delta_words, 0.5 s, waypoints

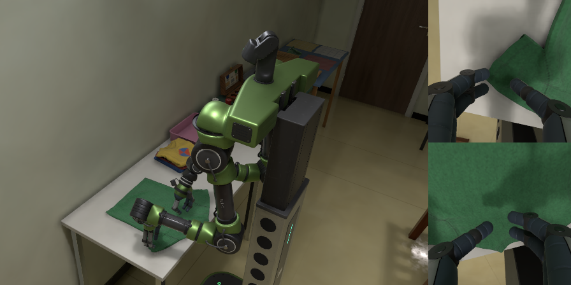R -49 1254 1317, 0 100 0, 68 0 73, 20, tips 0 -17 143, 12 19 145, -12 20 145. L -160 1283 1153, 5 100 -6, 34 4 94, 27, tips 0 23 146, 12 -21 147, -12 -22 147. Base. Camera 1328, 4 55 83, 100 -8 0

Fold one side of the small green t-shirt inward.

R left 197 up 5 away 35 ccw 2 open 10t500493502i500504501m500503502 L right 4 down 1 near 3 open 1t500500500i500500500m500500500 B500500500
